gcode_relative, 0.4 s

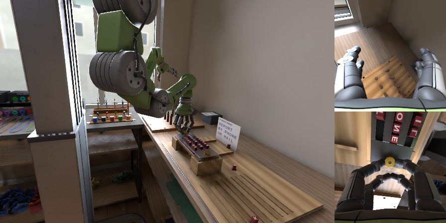R 405 70 102, 0 0 -100, -98 -21 0, 18, tips 18 -17 146, 18 17 145, -18 6 142, -18 -5 142. L 499 572 351, 59 52 -62, 78 -57 26, 126, tips 18 74 147, 18 -74 147, -18 -74 147, -18 74 147. Base. Camera 26 -619 425, 36 89 -27, 93 -36 5

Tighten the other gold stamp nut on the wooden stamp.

T1 G91 G1 X14.0 Y-3.8 Z0.2 A-0.1 B0.0 C-47.8 S3.4
